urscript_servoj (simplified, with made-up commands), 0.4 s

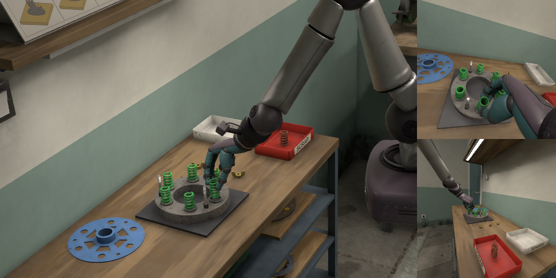R joints -6 24 10 122 81 -23 -27, 530 81 932, 22 27 -94, 77 -64 -1, 18, tips 15 28 125, 25 61 126, 6 61 125, -10 43 56, -22 42 51. Torso joints 675. Camera 80 1542 1815, 27 -85 -44, -96 -26 -8
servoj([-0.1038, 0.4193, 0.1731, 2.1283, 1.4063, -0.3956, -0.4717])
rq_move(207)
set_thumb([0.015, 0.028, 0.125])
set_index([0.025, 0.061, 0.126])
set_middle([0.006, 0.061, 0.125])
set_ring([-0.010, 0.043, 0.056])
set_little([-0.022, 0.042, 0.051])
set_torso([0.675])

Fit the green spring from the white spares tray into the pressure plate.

servoj([-0.1003, 0.4376, 0.1736, 2.1283, 1.3597, -0.3990, -0.4269])
rq_move(246)
set_thumb([0.017, 0.044, 0.120])
set_index([0.023, 0.052, 0.123])
set_middle([0.006, 0.056, 0.123])
set_little([-0.021, 0.041, 0.051])
